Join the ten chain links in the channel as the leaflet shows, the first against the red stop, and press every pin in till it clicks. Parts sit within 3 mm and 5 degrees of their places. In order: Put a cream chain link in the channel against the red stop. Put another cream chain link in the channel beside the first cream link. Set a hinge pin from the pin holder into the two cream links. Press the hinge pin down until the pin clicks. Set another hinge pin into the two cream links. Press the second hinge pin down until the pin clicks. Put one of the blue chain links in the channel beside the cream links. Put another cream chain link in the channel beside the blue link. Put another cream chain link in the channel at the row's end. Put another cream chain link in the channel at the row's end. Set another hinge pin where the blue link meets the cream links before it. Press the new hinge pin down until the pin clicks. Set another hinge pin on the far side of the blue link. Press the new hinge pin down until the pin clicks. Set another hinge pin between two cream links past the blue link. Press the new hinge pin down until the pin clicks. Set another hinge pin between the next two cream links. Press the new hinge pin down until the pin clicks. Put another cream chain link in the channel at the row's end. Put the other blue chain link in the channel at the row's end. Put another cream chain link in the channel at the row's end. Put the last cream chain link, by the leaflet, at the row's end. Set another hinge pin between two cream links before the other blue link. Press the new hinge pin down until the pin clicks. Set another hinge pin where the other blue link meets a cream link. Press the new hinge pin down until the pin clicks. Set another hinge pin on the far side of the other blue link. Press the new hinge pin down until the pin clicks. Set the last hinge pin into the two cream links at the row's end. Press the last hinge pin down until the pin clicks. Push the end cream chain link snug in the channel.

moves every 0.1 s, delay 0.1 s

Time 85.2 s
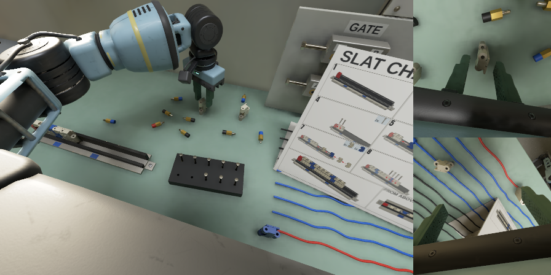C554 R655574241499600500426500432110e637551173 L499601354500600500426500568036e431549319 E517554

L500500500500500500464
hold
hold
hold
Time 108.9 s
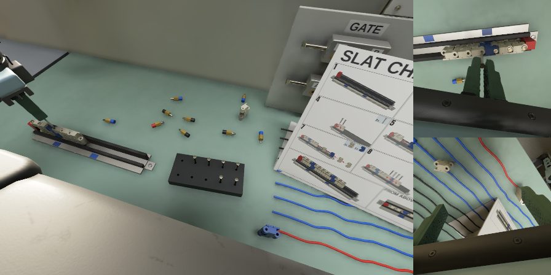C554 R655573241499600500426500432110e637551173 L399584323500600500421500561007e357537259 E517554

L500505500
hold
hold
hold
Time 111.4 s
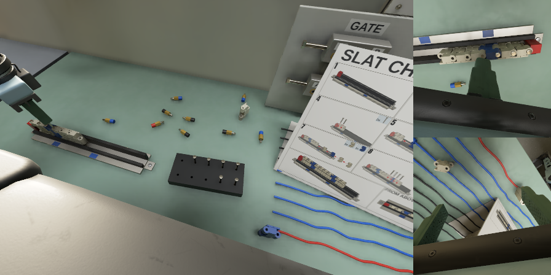C554 R655573240499600500426500432110e637551173 L400589323500600500420500560000e357538259 E517554

L499514499
L499518500
L499518500
L500514500
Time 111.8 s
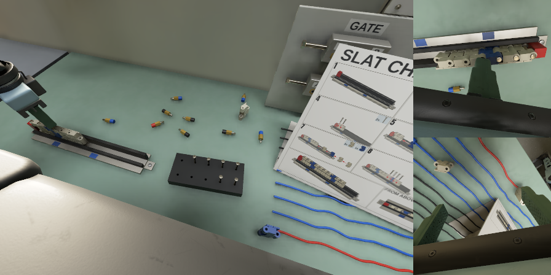C554 R655573240499600500426500432110e637551173 L400593323500600500420500560000e357538259 E517554

L500509500
hold
hold
L500496499
L503484499
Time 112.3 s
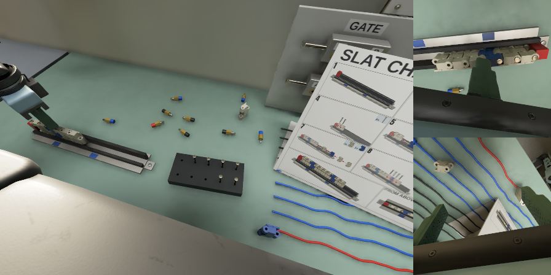C554 R655573240499600500426500432110e636551173 L400594323500600501420500560000e357538259 E517554

L518481496
L536486490500500500522
L548493487
L552498487
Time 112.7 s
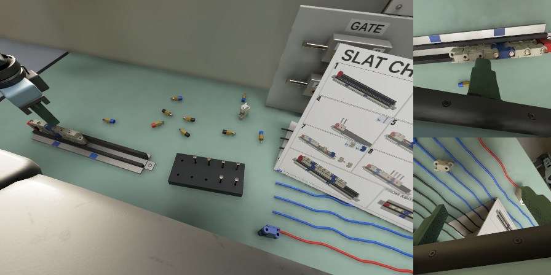C554 R655573240500600500426500432110e637551173 L408588321500600500420500560003e358538262 E517554

L553500486e515506535
L554500485e519504538
L554500485500501500500e523504540
L553501485e528505542
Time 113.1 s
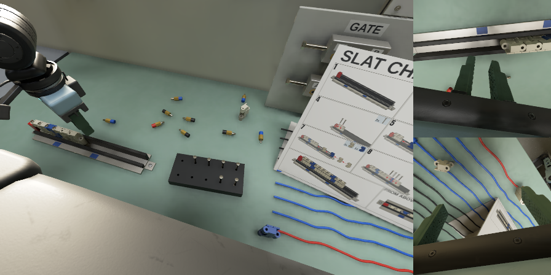C554 R655573241500600500426500432110e637551173 L431588315500600500420500560022e365541277 E517554

L553501485500500500500e533505543
L553501484
L554501484
L554502483
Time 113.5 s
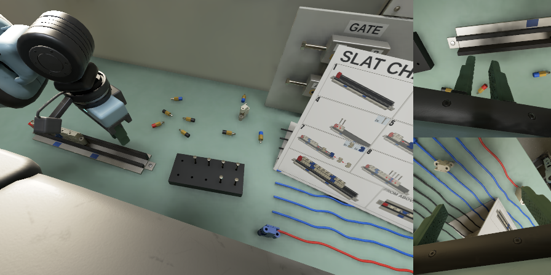C554 R655574241500600500426500432110e637551173 L454588308500600500420500560022e379544296 E517554

L553501483e552502536
L552501482
L552502482500500500500
L553502481
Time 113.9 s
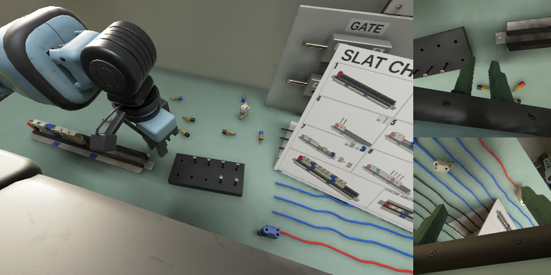C554 R655573240499600500426500432110e637551173 L477588300500600500420500560022e402545312 E517554

L552503481
L551504482
L545504483
L537504486e542498501
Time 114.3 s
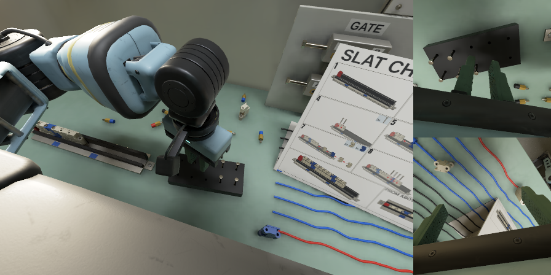C554 R655573240500600500426500432110e637551173 L500589292500600500420500560022e429546319 E517554

L521502492
hold
hold
hold
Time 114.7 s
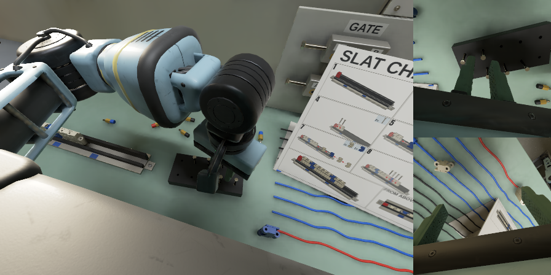C554 R655574241499600500426500432110e637551173 L510591289500600500420500560022e440546320 E517554

L500512501
L499523502501500500500
L499519502
L499508500
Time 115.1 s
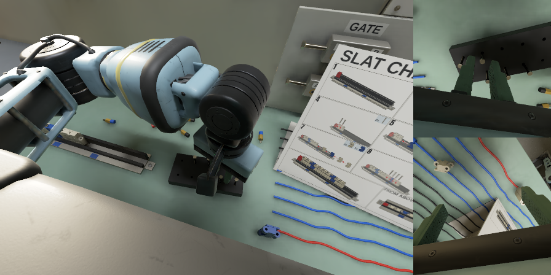C554 R655573241499600500426500432110e637551173 L510596289500600500420500560022e439549319 E517554

L500502500
hold
hold
L500500500500500500478
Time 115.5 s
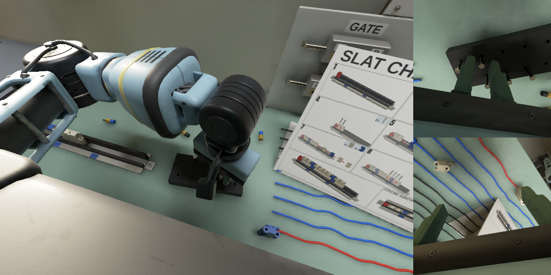C554 R655573241499600500426500432110e637551173 L510598289500600500420500560022e439550319 E517554

hold
hold
hold
L500497500
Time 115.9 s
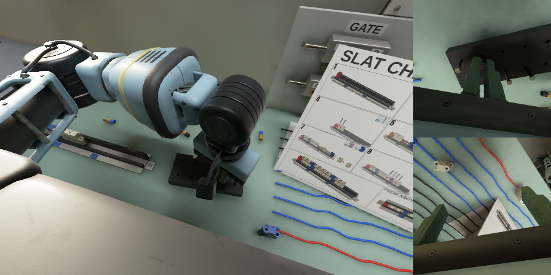C554 R655573241499600500426500432110e637551173 L510598289500600500420500560007e439550319 E517554

L500484500
L500469499
L500464499e501474502
L500468500e500467501
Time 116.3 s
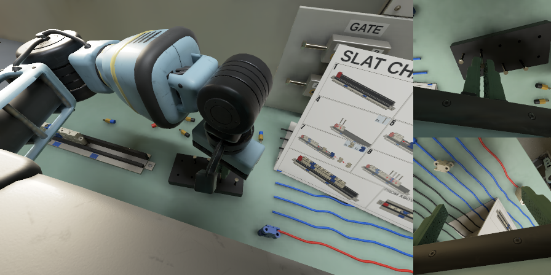C554 R655573241499600500426500432110e637551173 L510589289500600501420500560007e440546320 E517554

L500481500e499476500
L500494500e499491500
L500500500
hold
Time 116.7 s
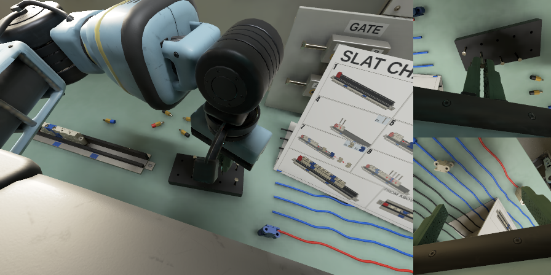C554 R655573240499600500426500432110e637551173 L510582289500600500420500560007e440537320 E517554

L498499501
L483497506
L466495511
L455494514
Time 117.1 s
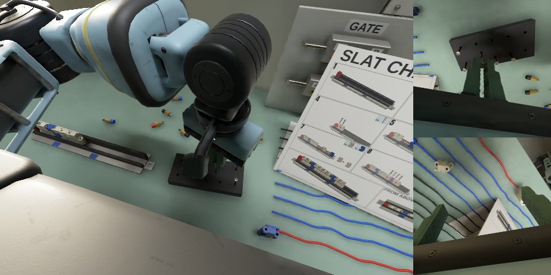C554 R655573240499600500426500432110e636551173 L504581291500600501420500560007e436537320 E517554

L451494515499500500500
L450496516
L450497516
L450497516e444499477
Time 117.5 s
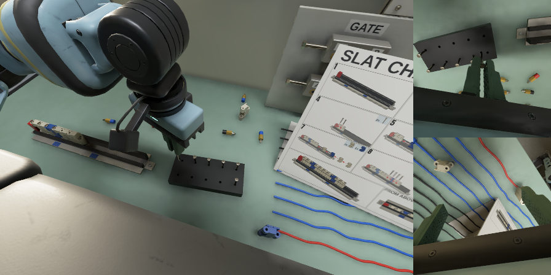C554 R655573240499600500426500432110e637551173 L483579297501600500420501560007e413538316 E517554

L450498516e445498472
L450498516
L450499516
L450499516
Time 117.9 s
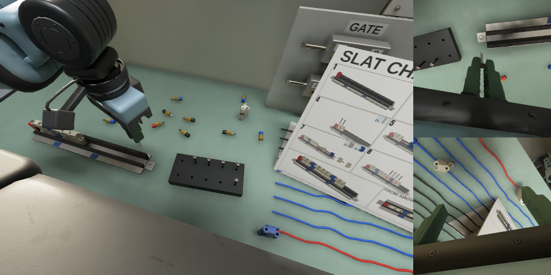C554 R655574241499600500426500432110e637551173 L462578304500600500420500560007e389538304 E517554

L450499515500500500500
L450500515
L450501515
L450502515
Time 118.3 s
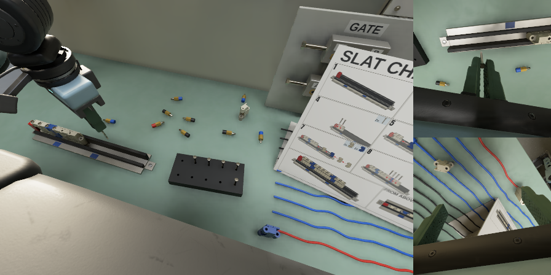C554 R655574241499600500426500432110e637551173 L440578311501600500420501560007e371540286 E517554

L449502515500500500500
L450503515
L452505515
L457506513
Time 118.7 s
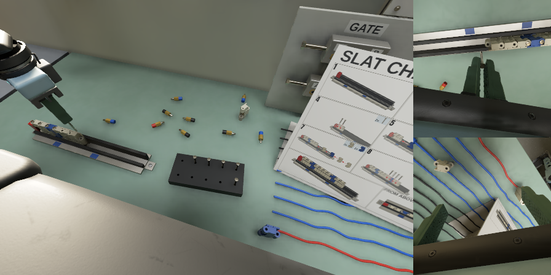C554 R655573241499600500426500432110e637551173 L418579318501600500420501560007e361539270 E517554

L465505511
L480503506
hold
hold
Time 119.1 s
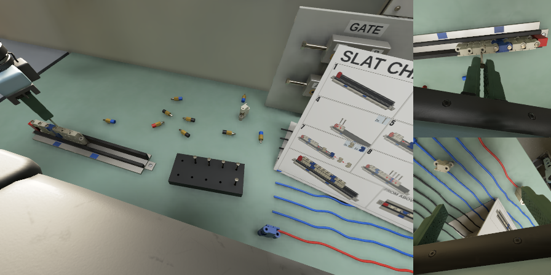C554 R655573241499600500426500432110e637551173 L406581321500600500420500561007e358538262 E517554

hold
hold
hold
L499504500500500501500
L499508500501500501500
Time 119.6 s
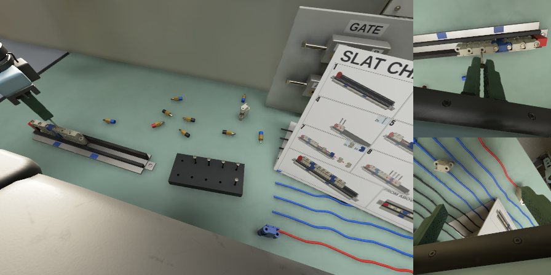C554 R655574241499600500426500432110e637551173 L406581321500600500420500561007e358538262 E517554

L500509500
L500506501
L500505501
L500505500
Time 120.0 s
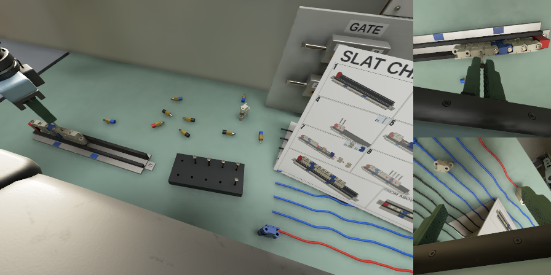C554 R655574241499600500426500432110e637551173 L405585322499600501420499561007e358538261 E517554

hold
hold
hold
L500510500
L500518500
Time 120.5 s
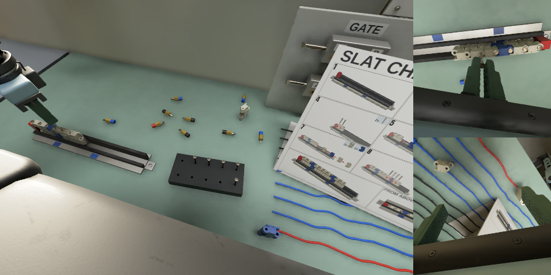C554 R655574241499600500426500432110e637551173 L405586321499600501420499561007e358538261 E517554

L500515500
L500508500500500501510
L500504500500500501509
hold
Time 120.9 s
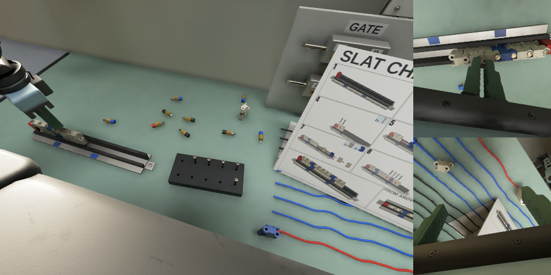C554 R655574241499600500426500432110e637551173 L405591321499600501420499561012e358538261 E517554

hold
L500499500
L500494500499500499500
L501489500499500498500
L501491500
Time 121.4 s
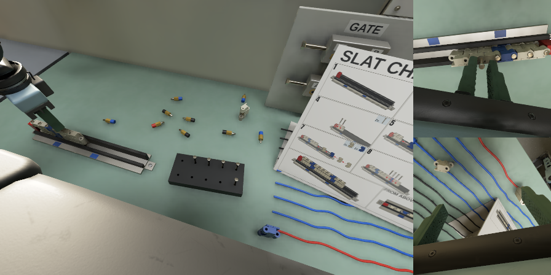C554 R655574241499600500426500432110e637551173 L405591321499600500420499561016e358538261 E517554

hold
hold
L500500500500500500484
hold
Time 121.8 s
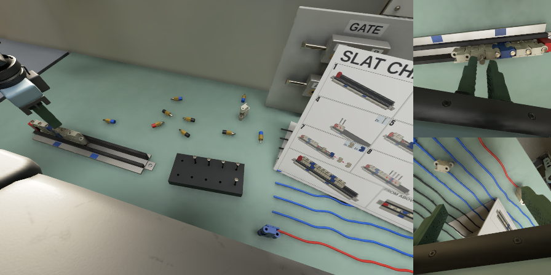C554 R655574241499600500426500432110e637551173 L406588321500600500420500561016e358538261 E517554

hold
hold
L500501500
L500506500
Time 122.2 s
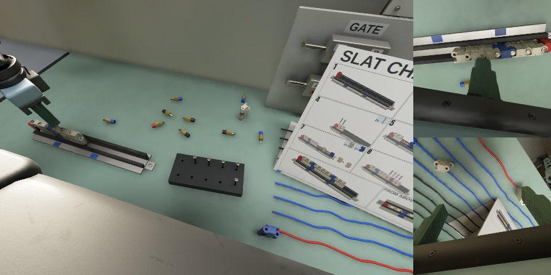C554 R655574241499600500426500432110e637551173 L406588321500600500420500561000e358538261 E517554

L500510500
L500513500
L500517500
L499518500
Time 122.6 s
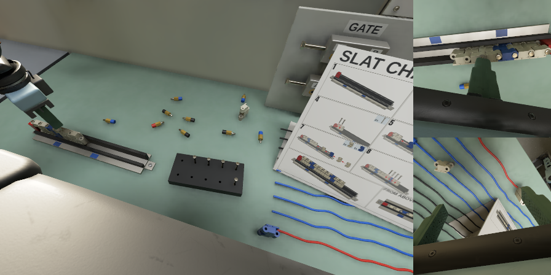C554 R655574241499600500426500432110e637551173 L406591322500600500420500561000e358538261 E517554

L499516500
L500512500
hold
hold
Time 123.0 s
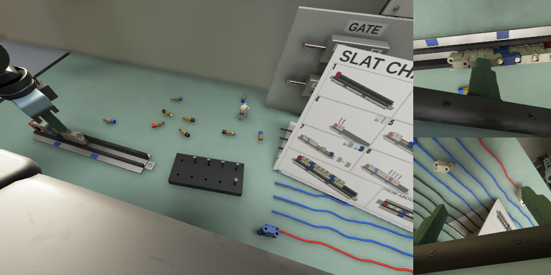C554 R655574241499600500426500432110e636551173 L406594322500600501420500560000e358539261 E517554

L500495500
L503484499
L519481496
L536487492500500500522
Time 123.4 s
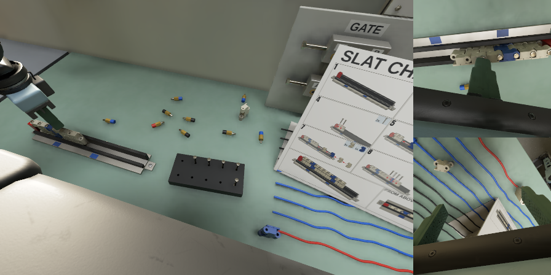C554 R655573241500600500426500432110e637551173 L407590321500600500420500560000e358538261 E517554

L547494490
L552498489
L554500488e520504540
L554501488e524502541
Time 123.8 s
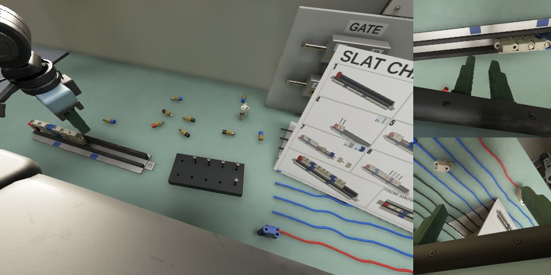C554 R655573241500600500426500432110e637551173 L428588316500600500420500561022e362541273 E517554

L554501488500500500500e529503543
L554503488e533504543
L554502489500500500500
L554501488
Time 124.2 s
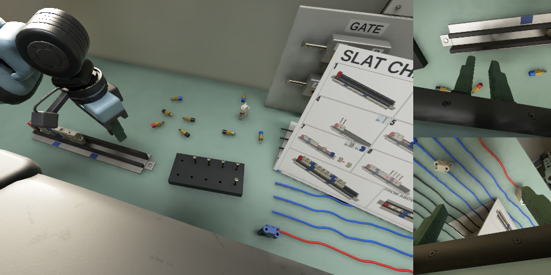C554 R655573241500600500426500432110e637551173 L451588311500600500420500560022e375542291 E517554

L554502488
L554502488
L554504488500500500500e555501531
L552504489
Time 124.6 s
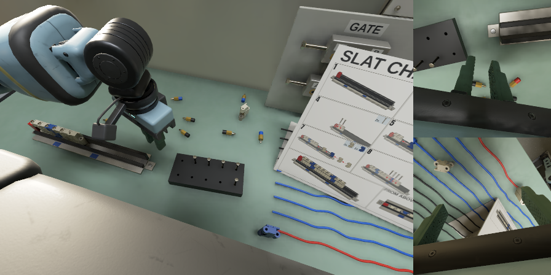C554 R655573241500600500426500432110e637551173 L475589306500600500420500560022e396544309 E517554

L547504490
L538504491
L522503495
hold
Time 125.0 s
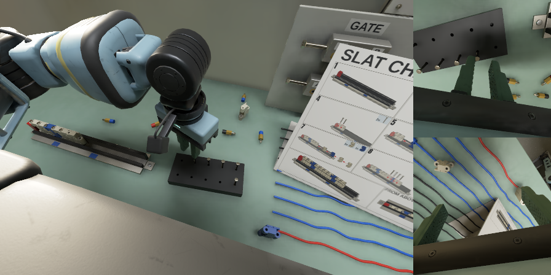C554 R655573240500600500426500432110e637551173 L493591302500600500420500561022e417545317 E517554

L500500500
hold
L500502500
L500511500
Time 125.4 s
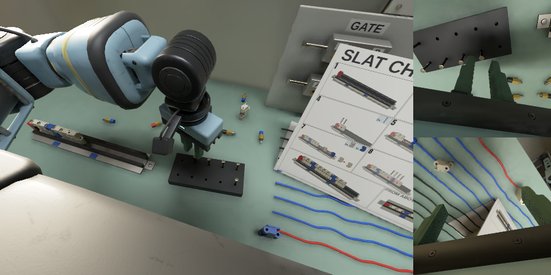C554 R655573240499600500426500432110e637551173 L494591302500600500420500560022e419545318 E517554

L500519500501501500500
L500515500
L500507500
hold
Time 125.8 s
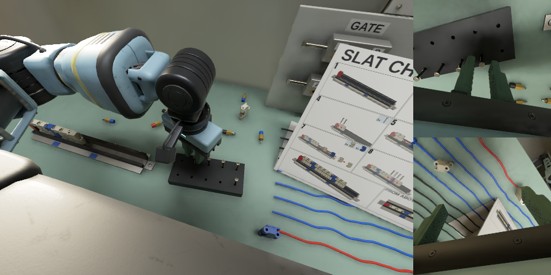C554 R655573240499600500426500432110e637551173 L494596301500600500421500561022e419548317 E517554

hold
L500500500500500500478
hold
hold
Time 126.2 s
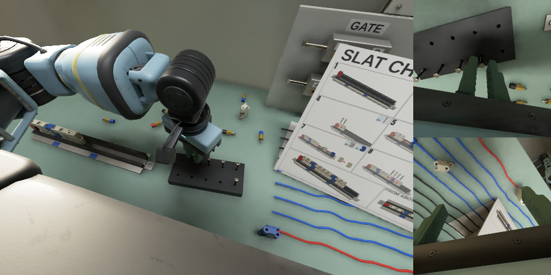C554 R655573240499600500426500432110e637551173 L494597301500600500421500561009e419548317 E517554

hold
L500497500
L500484500
L500470500
